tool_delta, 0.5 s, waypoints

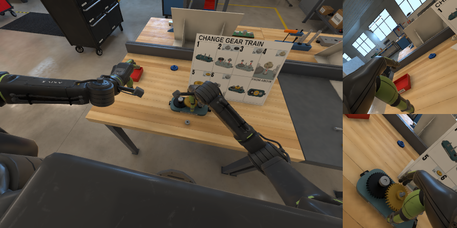R 102 519 398, 0 100 3, -3 -3 100, 86, tips 15 -4 124, 23 98 125, 6 97 125, -10 40 66, -21 39 59. L -163 396 428, 6 87 49, -11 50 -86, 96, tips 15 12 123, 23 -105 124, 6 -107 125, -10 -40 66, -22 -39 60. Base. Head 12 58. Camera 567, 0 85 53, 100 0 0

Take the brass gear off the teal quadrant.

R500501499499500500484t500509500i500491500m500491500r500500500l500500500 L500499500500501501500t500500500i500500500m501500500r500501501l500500500 B500500500
